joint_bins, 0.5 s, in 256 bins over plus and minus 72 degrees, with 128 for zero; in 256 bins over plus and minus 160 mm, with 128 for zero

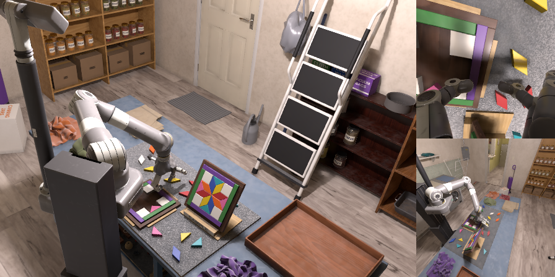R joints -51 86 -58 118 88 67 -72, 501 -25 73, 6 -2 -100, 95 -29 6, 48, tips 0 -36 158, 30 123 158, 0 35 160, -30 123 158. Torso joints 983. Base. Camera -902 -674 1435, 79 25 -57, 34 -94 6

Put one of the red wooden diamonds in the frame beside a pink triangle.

155 133 126 112 122 132 99 81 128 128 128 128 128 128 128 128 128 128 128 127 124 128 128 128
